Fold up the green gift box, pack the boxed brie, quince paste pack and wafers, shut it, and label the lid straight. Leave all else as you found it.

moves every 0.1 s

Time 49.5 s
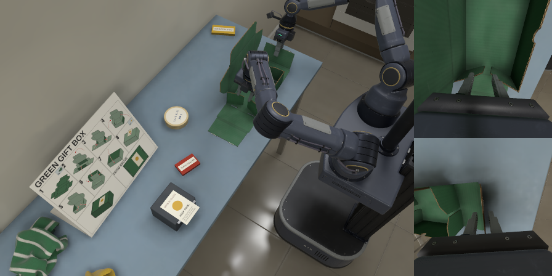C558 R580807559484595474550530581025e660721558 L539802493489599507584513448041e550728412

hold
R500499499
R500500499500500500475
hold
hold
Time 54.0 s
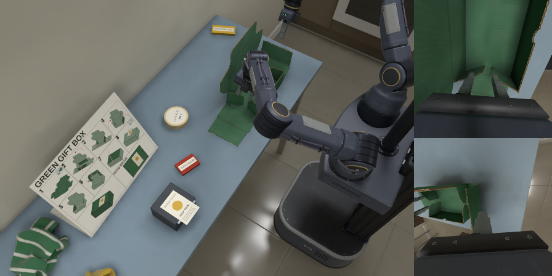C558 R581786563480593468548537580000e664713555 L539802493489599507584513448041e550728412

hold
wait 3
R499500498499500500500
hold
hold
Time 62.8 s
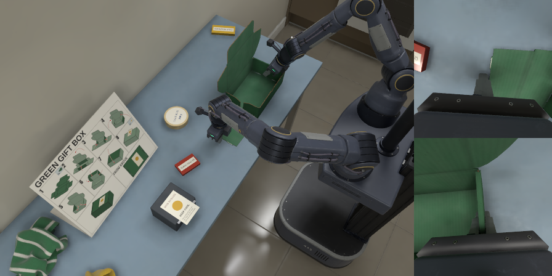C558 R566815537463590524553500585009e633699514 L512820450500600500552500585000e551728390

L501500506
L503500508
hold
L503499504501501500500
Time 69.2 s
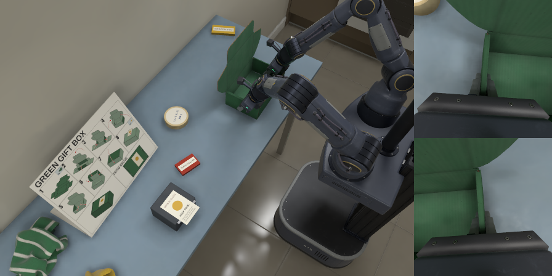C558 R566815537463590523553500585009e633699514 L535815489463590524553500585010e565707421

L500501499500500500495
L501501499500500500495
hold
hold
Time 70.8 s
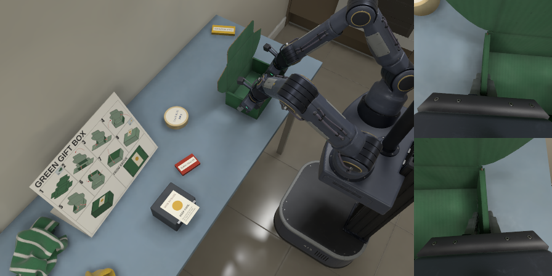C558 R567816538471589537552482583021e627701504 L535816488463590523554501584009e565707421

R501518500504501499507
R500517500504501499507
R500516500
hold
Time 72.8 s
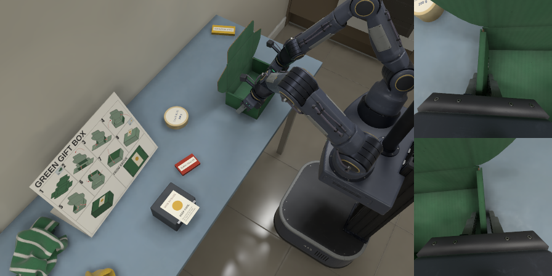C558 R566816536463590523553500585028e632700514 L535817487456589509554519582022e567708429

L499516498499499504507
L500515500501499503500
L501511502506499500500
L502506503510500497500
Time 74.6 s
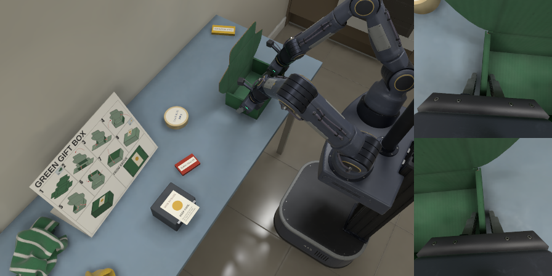C558 R567815536464590523553500585028e634698514 L536815488463590523553501585029e566706420

R517456489 L516461491
R521454489500500501508 L516458488500501500516
R531462500 L506462485498505498500
R541473512 L492471480495511496516
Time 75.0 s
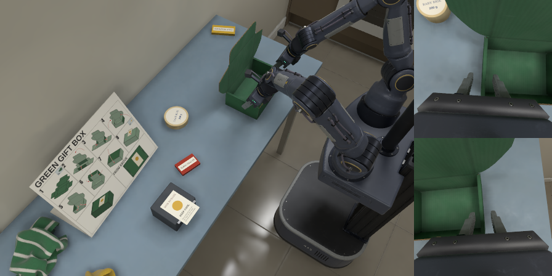C558 R576797533462590523553500585036e653688514 L541798483464590523556501583045e574697409

R546486523 L475485477492517495500
R548493528 L465495475490521494509e481517474
R548496529 L468500478491519494500
R548496529 L476500483494514496500
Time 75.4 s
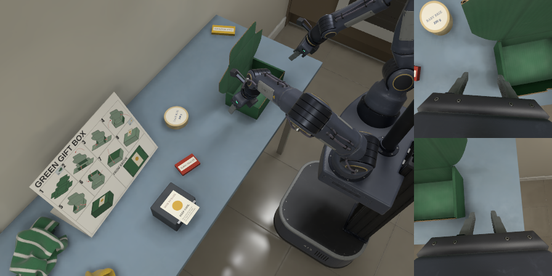C558 R596793544462590523553500585036e672685519 L529795473478595520576504565067e569701398

R550496529 L488499491497508498500
R548496528 L496500496
R537496521 L500500500499501500500
R525497515
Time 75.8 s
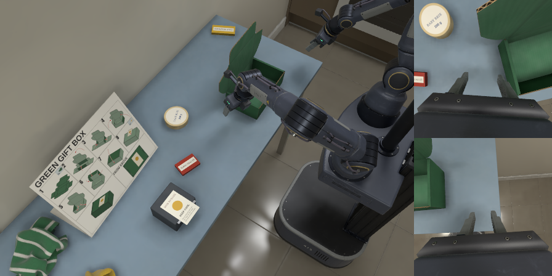C558 R613791555462590523553500585036e688684519 L526795471481596518580504560067e567704396

R512499507
R505500503
L501499499
hold
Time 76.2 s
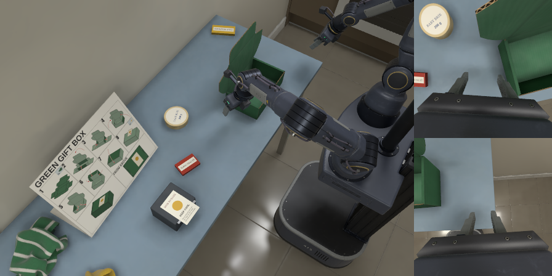C558 R618791558463590523553500585036e690684518 L526795471481597518580505559067e567704397

hold
hold
B504499503
B516498512
B532496524
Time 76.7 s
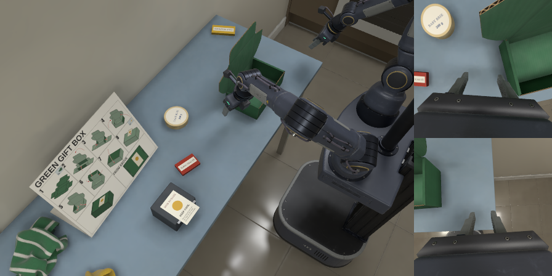C558 R615791558462590523552500585036e687684520 L524794470480596518580505560067e566704397

B545494534
B552494539
B554494541
B549494537
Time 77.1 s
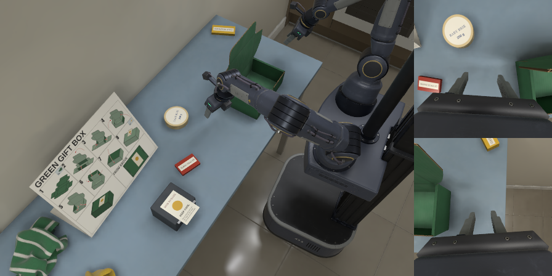C558 R585791566460590519543500590036e662684535 L504795469479597515573505569067e555704400

R502498498 B539495530
B523497517
hold
hold
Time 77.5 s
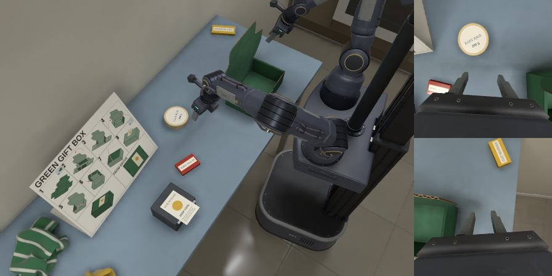C558 R569791568459590516537500593036e649684542 L494795466478597514569505573067e549703400

hold
hold
hold
hold
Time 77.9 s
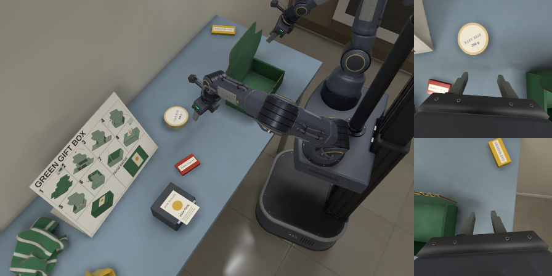C558 R570791568459590516538500593036e648684542 L495795466478597514569505573067e549704400

hold
L491502503498506498509
L478505507495512496523
L468508512493517494500
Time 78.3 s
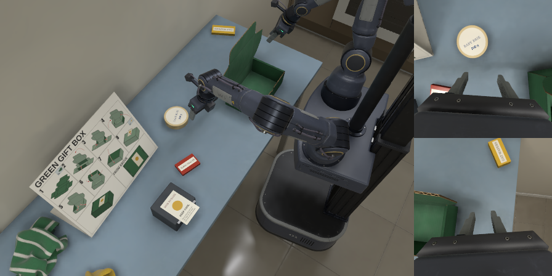C558 R570791568459590516538500593036e649684542 L491796468482598513574505567069e544708402

L463508513492519493534
L461508514492521492500
L462508513492520493512
L470507510493516495500
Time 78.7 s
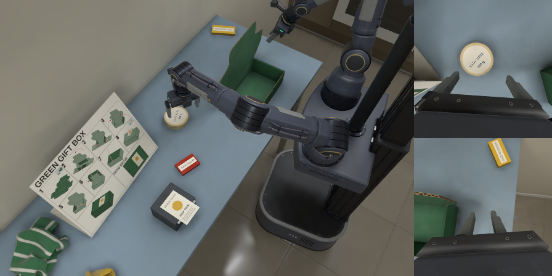C558 R570791568459590516538500593036e649684542 L474799473496600505591501542110e531724416

L479505507495512496500
L489501503497507498500
hold
hold
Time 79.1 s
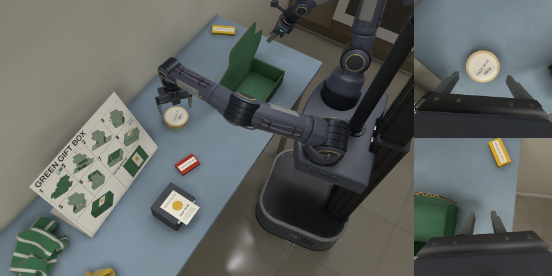C558 R570791568459590516538500593036e649684542 L469801475501600500595499531110e528731425

hold
hold
hold
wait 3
L501511501
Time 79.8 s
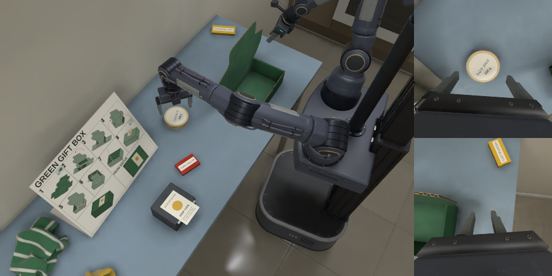C558 R570791568459590516538500593036e649684542 L469801475500600500595500531110e528731425

L500522502
L500528502
L500525501
L501523500e495515499
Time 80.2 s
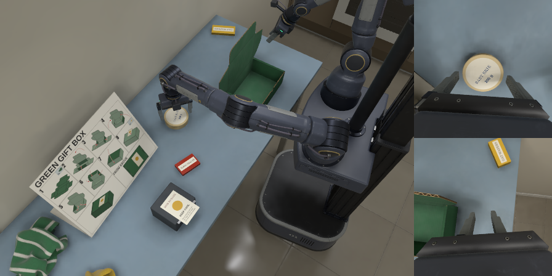C558 R570791568459590516538500593036e649684542 L468812476500600500595500531110e526736426

L501520500
L500517500
L500511500
L501505499
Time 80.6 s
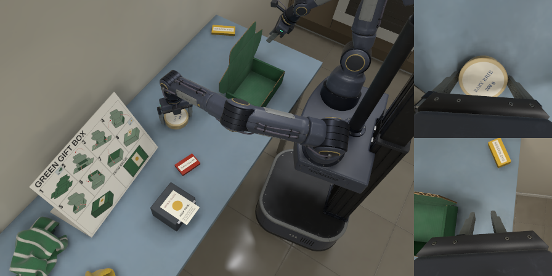C558 R570791568459590516538500593036e649684542 L468818476500600500595500531110e525740425

L501501499
hold
L501499500500500501492
hold
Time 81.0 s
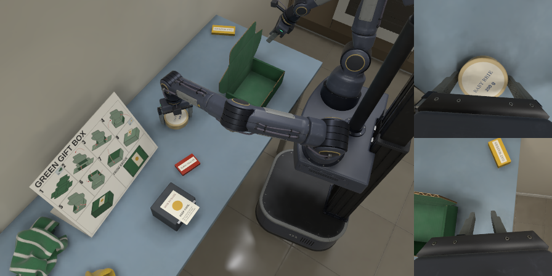C558 R570791568459590516538500593036e649684542 L468819476500600500595500531110e525740425

hold
hold
hold
L501499500500500500492
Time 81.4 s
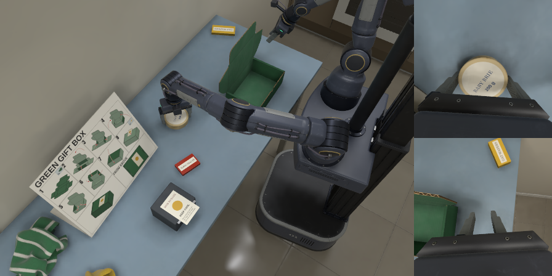C558 R570791568459590516538500593036e649684542 L468819476499600500595501531101e525740425

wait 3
L501499499500500500492
hold
hold
L501484499
L501468499
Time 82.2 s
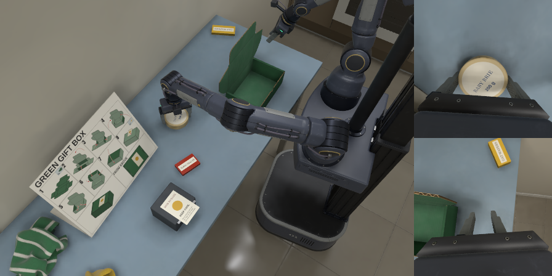C558 R570791568459590516538500593036e649684542 L468817476500600500595500531101e525739425

L502454500
L506451499
L519456495
L533465491
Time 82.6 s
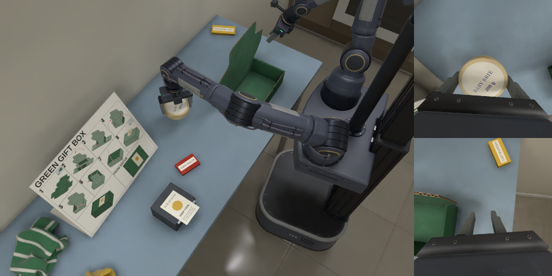C558 R570791568459590516538500593036e649684542 L472799476499600500595501531101e529728423

L545480486e517468467
L552491485
L554497485
L555498485
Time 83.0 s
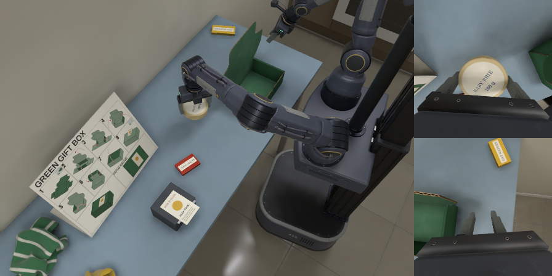C558 R570791568459590516538500593036e649684542 L491793470499600500595501531101e538714409

L557498487
L555499492
L556499502
L554499512e513487500
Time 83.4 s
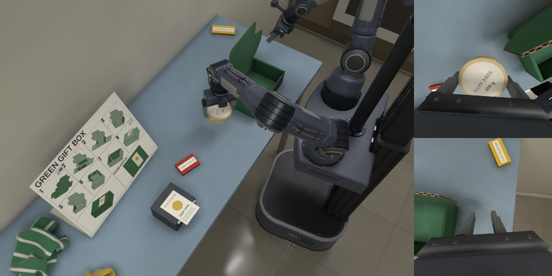C558 R570791568459590516538500593036e649684542 L515793467499600500595501531101e548703403

L549498524
L544499534
L538499542
L534499546
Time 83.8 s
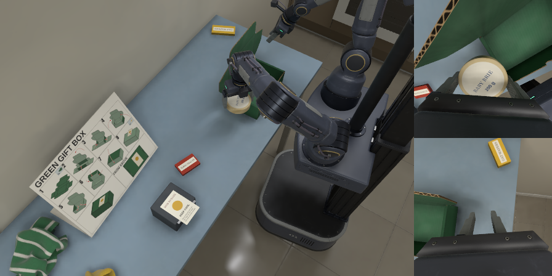C558 R570791568459590516538500593036e649684542 L533793480499600500595501531101e549701411

L531499547
L528499544e492508536
L522499534
L516498523
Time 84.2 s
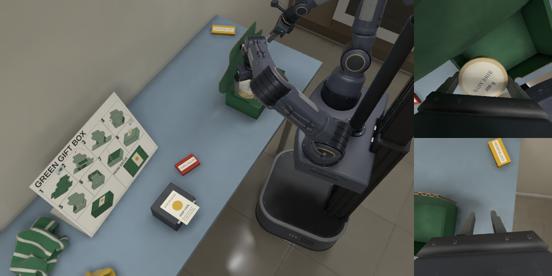C558 R570791568459590516538500593036e649684542 L544793498499600499595501531101e546704426

L509498513
hold
hold
L501499498
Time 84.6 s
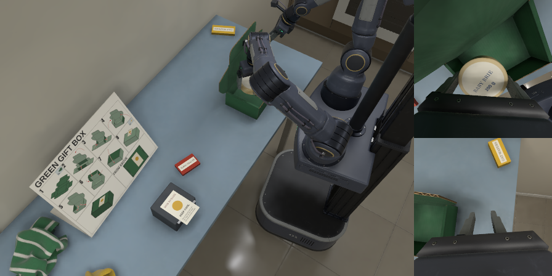C558 R570791568459590516538500593036e649684542 L546793502500600500595501531101e546705429

L501501499
L500512500501500499500
L500523500
L500530500
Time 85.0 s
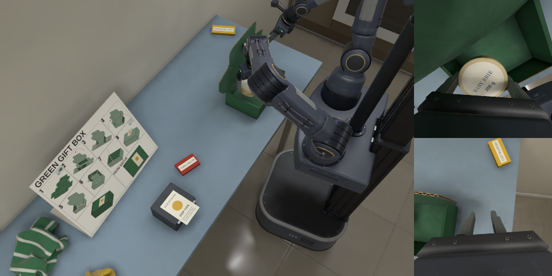C558 R570791568459590516538500593036e649684542 L546798502501600500595499531101e544706430

L501531500
L501532499
L501531499
L500524499e491514508
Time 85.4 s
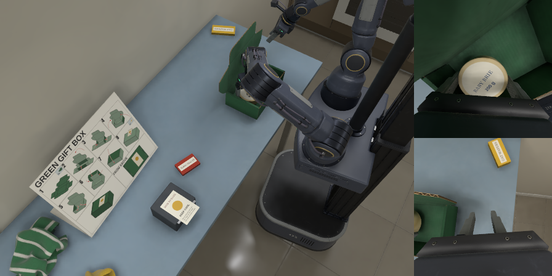C558 R570791568459590516538500593036e649684542 L546812502501600500595499531101e541712435

L500517499
L501511499
L501507499
hold
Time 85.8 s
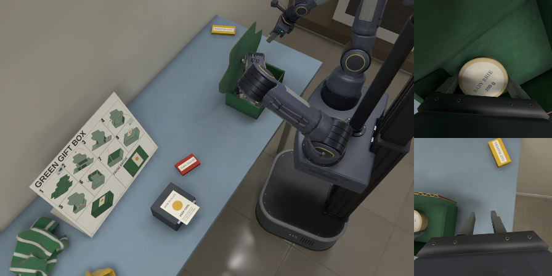C558 R570791568459590516538500593036e649684542 L546818502500600501595499531101e539715437

L500502499500501500510
hold
hold
hold
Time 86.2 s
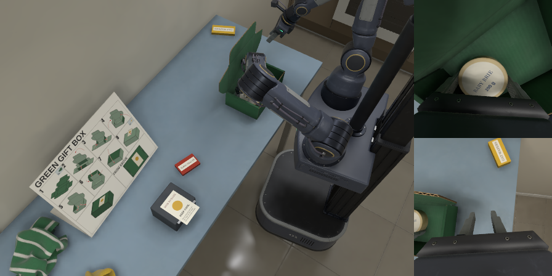C558 R570791568459590516538500593036e648684542 L546818502500600500595500531101e539715438

hold
L501499499
hold
hold
